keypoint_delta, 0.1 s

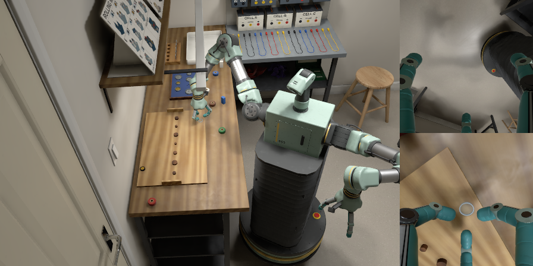R -89 1409 1546, 0 100 0, 50 0 -86, 36, tips 0 -26 132, 22 13 132, -23 13 132. L 476 1238 752, 0 100 0, -88 0 48, 142, tips 0 82 147, 71 -41 147, -71 -41 147. Base. Camera 1451, -5 71 71, 100 6 0

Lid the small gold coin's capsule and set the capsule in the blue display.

R500508500498500504502500496t500500500i500500500m501500500 B500500500
